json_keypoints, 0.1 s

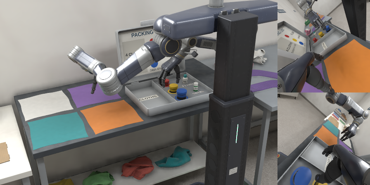R 254 94 118, 0 1 -100, 1 100 1, 71, tips 15 4 125, 24 89 125, 7 90 125, -10 40 66, -21 39 60. L 365 421 113, 0 -1 -100, 0 100 -1, 96, tips 15 13 123, 24 -106 124, 6 -106 126, -10 -40 67, -22 -39 60. Base. Camera -1224 947 924, 81 -37 -45, -43 -90 -3
{"right": {"points": [254.3, 93.1, 237.8, 253.6, 48.7, 117.5, 254.1, 139.3, 118.2], "thumb": [14.7, 4.1, 124.5], "index": [24.1, 89.4, 125.3], "middle": [6.7, 90.0, 124.9], "ring": [-9.8, 40.5, 65.8], "little": [-21.1, 39.4, 59.6]}, "left": {"points": [364.8, 422.0, 233.0, 364.5, 479.1, 112.6, 365.0, 363.1, 113.5], "thumb": [15.0, 12.6, 122.9], "index": [23.7, -105.6, 124.3], "middle": [6.4, -106.0, 125.8], "ring": [-9.9, -39.8, 67.2], "little": [-21.6, -39.2, 59.8]}, "base": [0.0, 0.0, 0.000]}

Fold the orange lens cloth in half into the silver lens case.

{"right": {"points": [254.3, 94.2, 237.7, 253.6, 49.5, 117.5, 254.0, 140.3, 118.0], "thumb": [14.8, 3.9, 124.5], "index": [24.1, 89.6, 125.3], "middle": [6.7, 90.2, 124.9], "ring": [-9.8, 40.9, 65.4], "little": [-21.7, 39.5, 59.2]}, "left": {"points": [365.6, 419.5, 231.9, 365.4, 476.4, 111.4, 365.9, 360.4, 112.5], "thumb": [15.1, 12.6, 123.0], "index": [23.8, -105.2, 124.7], "middle": [6.5, -106.2, 125.7], "ring": [-9.9, -39.9, 66.5], "little": [-21.3, -39.1, 60.4]}, "base": [-0.9, 2.5, 0.000]}
